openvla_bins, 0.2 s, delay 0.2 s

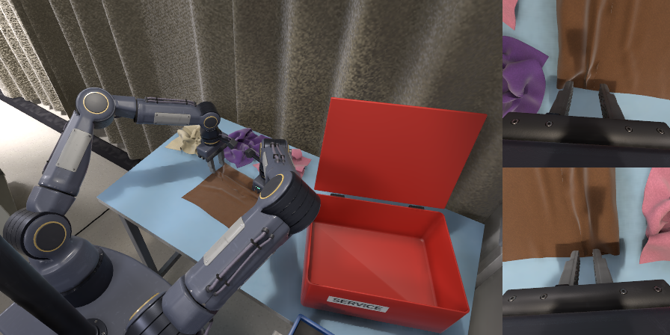R 49 93 1057, -6 62 78, 63 -59 51, 19. L -123 -7 1154, 6 69 72, -62 59 -52, 38. Base. Camera 868, 0 -70 -72

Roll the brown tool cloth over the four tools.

128 121 124 131 125 130 93 129 121 123 124 132 124 93 128 128 128
